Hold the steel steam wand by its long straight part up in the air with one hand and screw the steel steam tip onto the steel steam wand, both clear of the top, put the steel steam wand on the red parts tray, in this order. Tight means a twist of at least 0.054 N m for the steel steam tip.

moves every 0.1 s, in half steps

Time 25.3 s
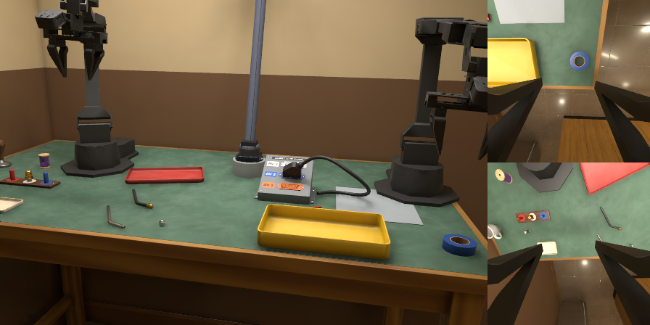C516 R399523511500600502598500480066 L601550439500600502598500480066

R500492500497500500464 L500488497496500502464
R503496494497498500500 L490488488494502500500
R504504487497496500500 L474490472490504499500
R511516474497492500500 L444494449486508498500
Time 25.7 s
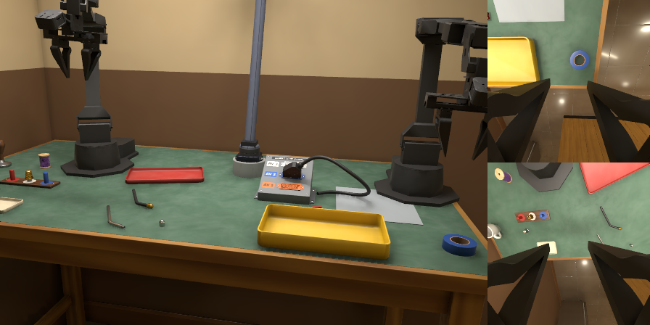C516 R399524510500600501598500481044 L600550438501600501598499480042

R516526463499488499500 L406496427480512498500
R522536457500484500500 L379496421476514496500
R524542454500482500500 L364494423474516498500
R528546453500482500500 L358494432474516498500
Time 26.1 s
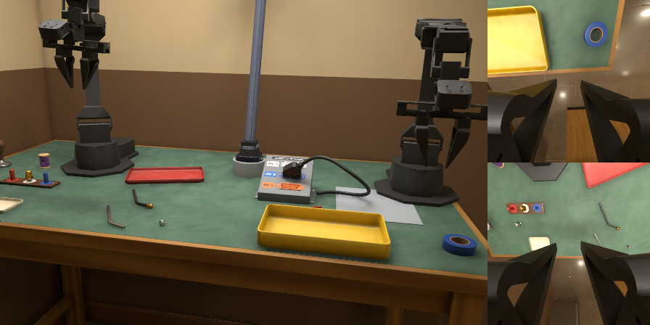C516 R402529504500600502599500488030 L583552427503600492596495474030

R528546453497482500500 L357494439475516501500
R527546454497482500500 L354496447475516503500
R526548455497482500500 L349498459476516505500
R524548457497482500500 L344498470475516506500
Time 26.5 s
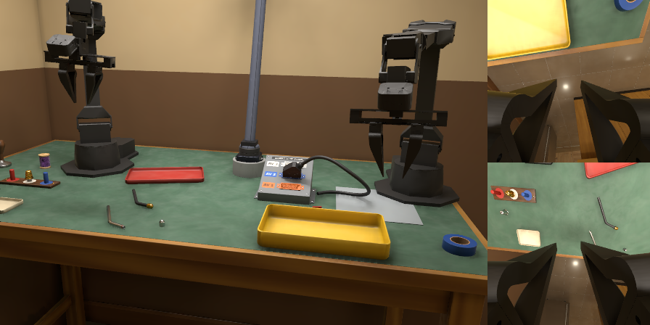C516 R406537496500600501600500497030 L561554419502598481594492467030

R523550458497482500500 L340498480476516508500
R524550460497482500500 L337496491476516508500
R526550461497482500500 L340496500478516509500
R527550463497482500500 L342498510478516512500
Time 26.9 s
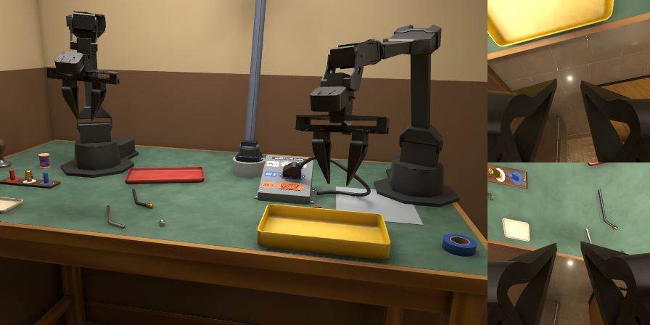C516 R410546490500600501600500506030 L537557419498596472591490460030

R526552464497482500500 L345498518479516513500
R526552464499482499500 L348498524479516513500
R525554465499482499500 L349500531481516515500
R526554467499484499500 L351500541482516516500
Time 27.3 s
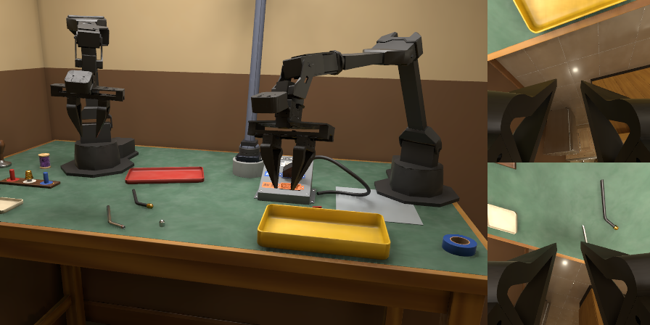C516 R413554484500600501599500515030 L514561423491593465588491454030

R529556470497484500500 L350498551482516516500
R529556472497482500500 L352498560483516517500
R532556475497482500500 L353498567483516517500
R528556477497482500500 L359500576485518519500
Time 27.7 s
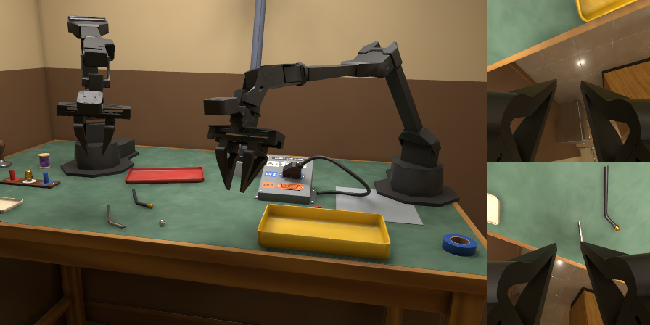C516 R418564480500600500597500523030 L493565432482590460585493447030

R526558478497482500500 L366500580486516520500
R522558480497484500500 L372500585486516520500
R522560482497486500500 L375498591488516522500
R519560485497488500500 L378500597488518522500
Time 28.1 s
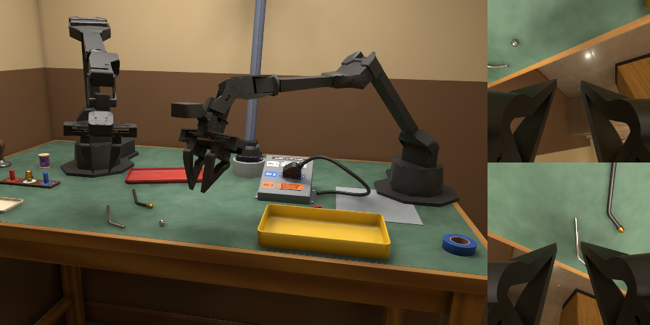C516 R421574477500600500595500531030 L474570445472586457580497441030

R515560490499490499500 L381504602491518521500
R511556491 L396520589491514519500
R507548496 L417542562493510516500
R504536498 L443548531
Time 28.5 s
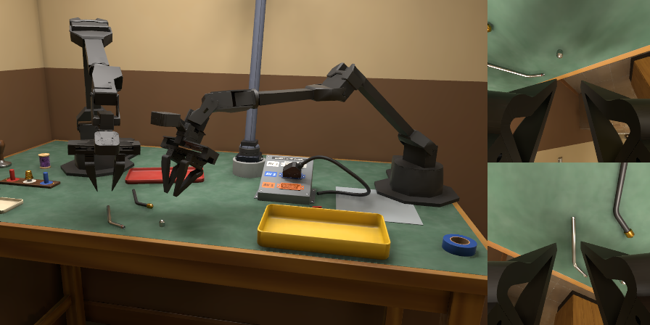C516 R422583476500600500594500533030 L460579459463583457576500435030

R503524500 L466534504496504510500
R503514500 L480510492
hold
hold
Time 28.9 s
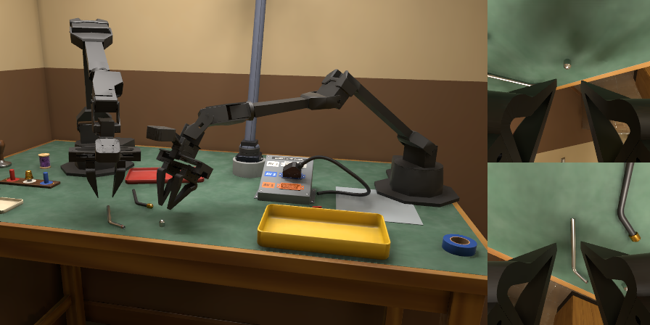C516 R422586476500600500594500533030 L457584460461582457575500433030

L494478492
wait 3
R504502501497500500489 L490482493497498506493
R507512504497502500500 L486490495
R509524508497504500500 L481502493
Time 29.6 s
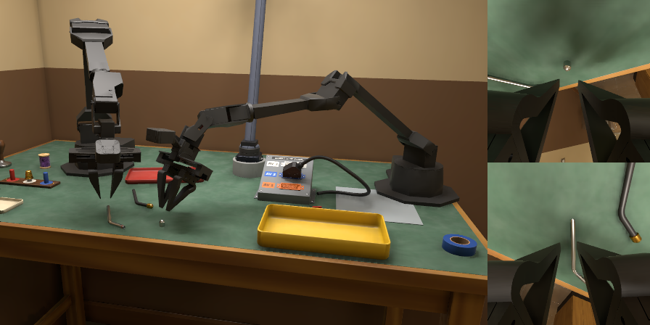C516 R422587477500600500594500533019 L457586460462582457575500434023

R510534510 L480508492
R509536508 L481508488
R509534505499502499500 L484504485497498509500
R507526501 L487492485
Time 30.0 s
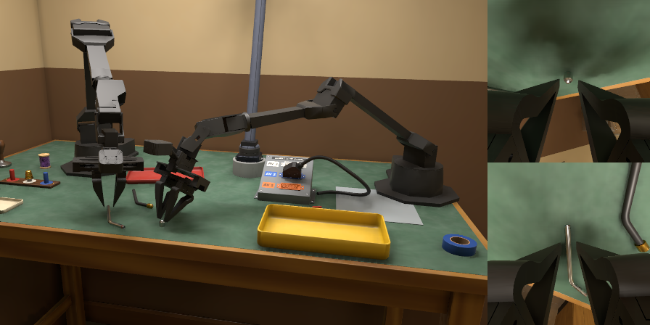C516 R423593478500600500595500532019 L456592459462582457575500434023

R506516500 L490484485
hold
L491472486
hold
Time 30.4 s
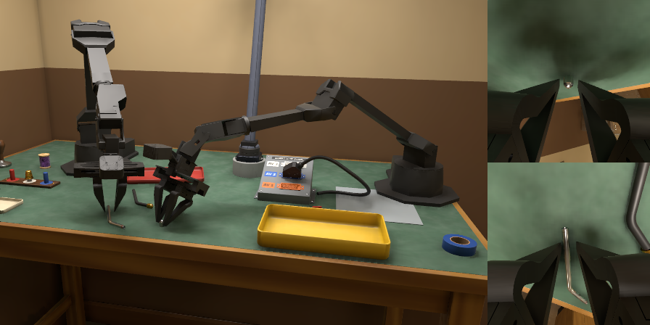C516 R423596478500600500595500531019 L455594459462582457575500434023

R504496498
hold
hold
R504494498500500500495 L493466487497498506491
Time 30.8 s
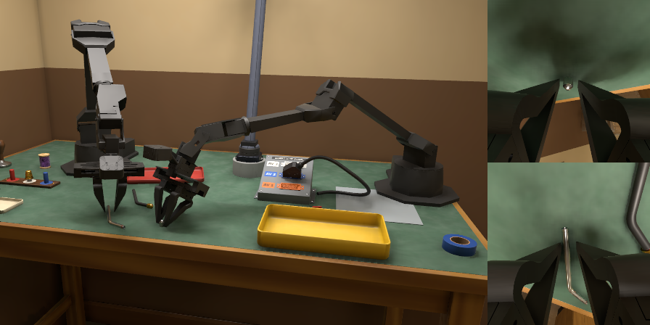C516 R423596478500600500595500531019 L455594459462582457575500434022

R504492498500500500481 L493464487497498506477
hold
R500492494497500500500
hold
hold
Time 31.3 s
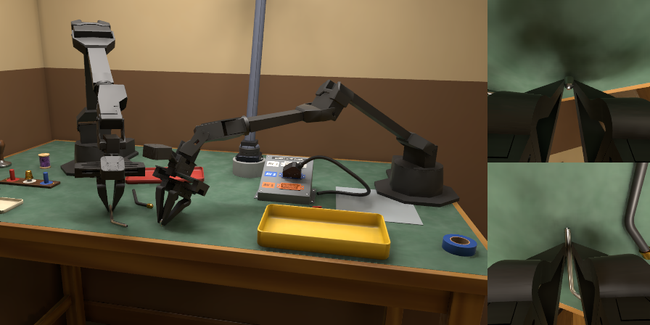C516 R424596479500600501595500532007 L455594459463582457576500435011

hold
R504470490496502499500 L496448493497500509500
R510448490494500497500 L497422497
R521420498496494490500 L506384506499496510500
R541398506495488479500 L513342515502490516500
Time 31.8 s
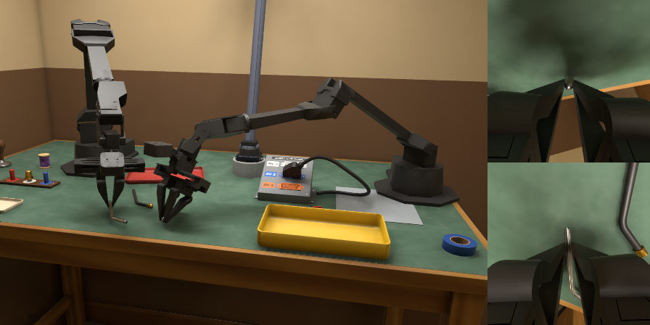C516 R424592480501600503595499532007 L457591459464583457576500435011

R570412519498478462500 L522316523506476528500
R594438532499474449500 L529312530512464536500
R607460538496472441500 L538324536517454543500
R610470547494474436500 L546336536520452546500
